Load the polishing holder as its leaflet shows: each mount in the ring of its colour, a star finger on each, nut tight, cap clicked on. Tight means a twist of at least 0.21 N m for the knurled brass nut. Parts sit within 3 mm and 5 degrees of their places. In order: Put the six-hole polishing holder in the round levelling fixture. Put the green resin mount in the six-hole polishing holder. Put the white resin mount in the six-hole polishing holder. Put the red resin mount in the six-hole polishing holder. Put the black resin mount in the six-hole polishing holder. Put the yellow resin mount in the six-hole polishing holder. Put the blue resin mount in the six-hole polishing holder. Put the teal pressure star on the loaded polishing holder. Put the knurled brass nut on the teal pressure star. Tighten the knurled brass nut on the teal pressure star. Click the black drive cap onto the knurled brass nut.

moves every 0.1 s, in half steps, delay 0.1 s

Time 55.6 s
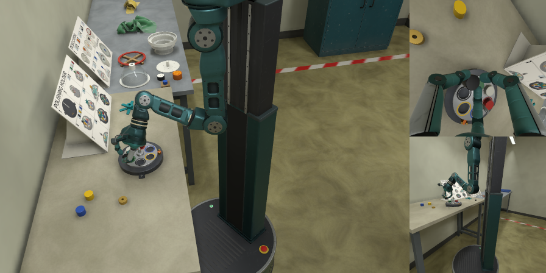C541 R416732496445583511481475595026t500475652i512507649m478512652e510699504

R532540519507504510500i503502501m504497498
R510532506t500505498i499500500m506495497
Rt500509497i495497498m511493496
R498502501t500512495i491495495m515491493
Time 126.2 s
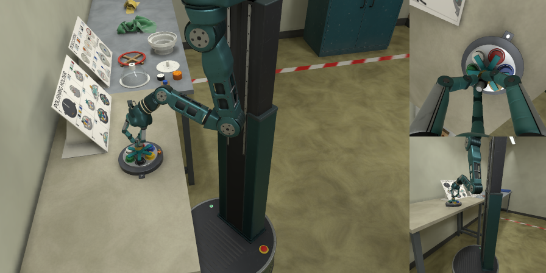C541 R419730511470595489595530506013t500493647i515509651m483510651e513698498

Rt500502499i479492488m522491488
Rt500501499i479492488m521492488
Rt500499500i480493489m520492489
Rt499500500i490496495m511496495
Ri499500500m501500500
Rt500499500i501500500m499500500
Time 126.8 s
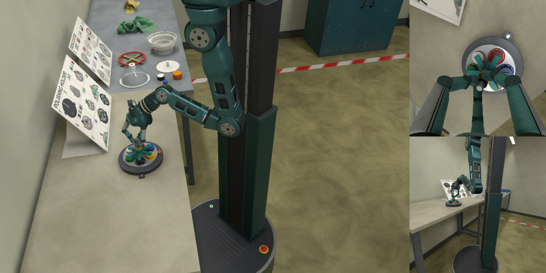C541 R419730511470595489595531506015t500492647i517510652m483510652e514698498

Ri501500500m499501500
Rt500497500i501500499m499501499
Rt500497500i501501499m498501499
Rt500487503i507504500m492505500
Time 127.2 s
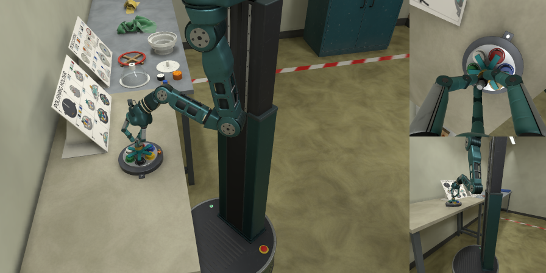C541 R419729511470595489595531506019t500490647i518511652m481511652e513698498

Rt500479504i513507500m487507501
Rt500479504
Rt500486502m494503500
Rt500493501
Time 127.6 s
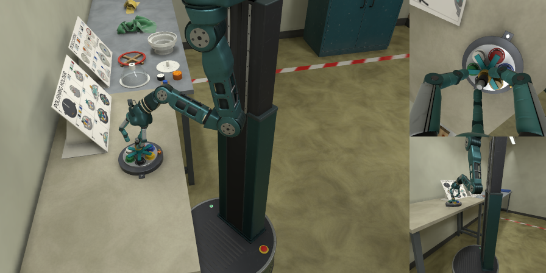C541 R419729511470595489595531506052t500468652i530517652m469518652e513698498

hold
R500492500
R500474500
R498458514503500501500
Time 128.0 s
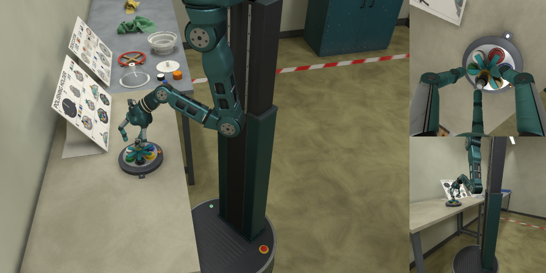C541 R419728511470595489595531506055t500465652i531518652m469518652e513698498

R499450537508502503500t500499500
R498452557517504503500
R496460567526504502500
R492470572529504503500
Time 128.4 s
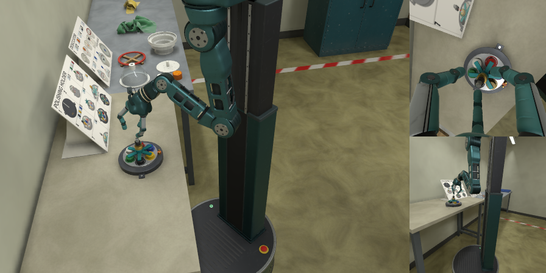C541 R419718519468595498594532507055t500464652i531518652m469518652e509699498

R490476573526504502500
R490484564517504503500
R491494549509502500500
R496500531
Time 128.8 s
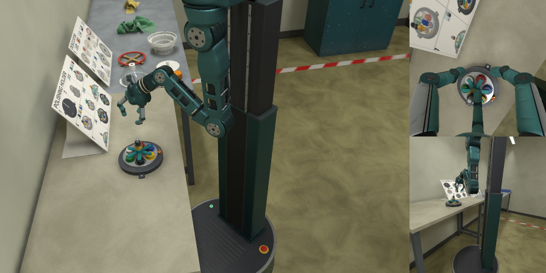C541 R416714535466593513594533510055t500464652i531518652m469518652e501700500

hold
hold
hold
hold
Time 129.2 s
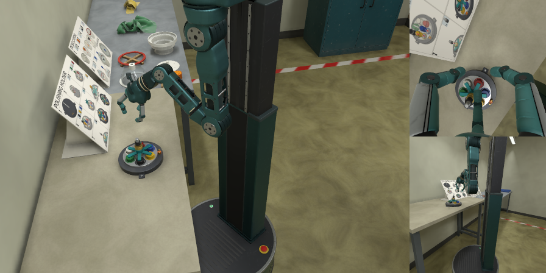C541 R416714536467593513594532510055t500464652i531518652m469518652e500700501

hold
hold
hold
hold
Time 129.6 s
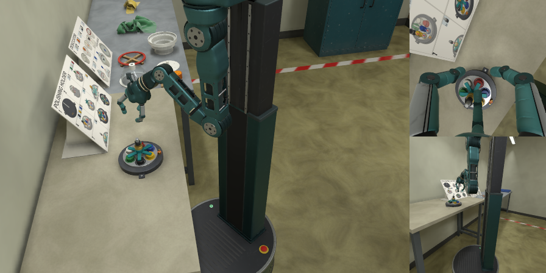C541 R416714536467593514594532510055t500464652i531518652m469518652e500700501

hold
hold
hold
hold
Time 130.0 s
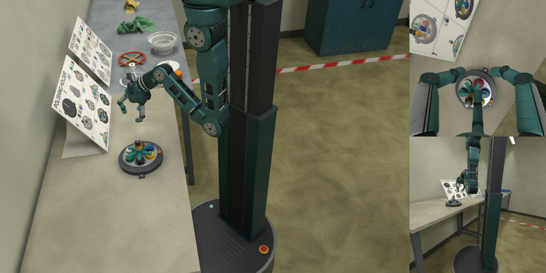C541 R416714536467593514594532510055t500464652i531518652m469518652e500700501

done
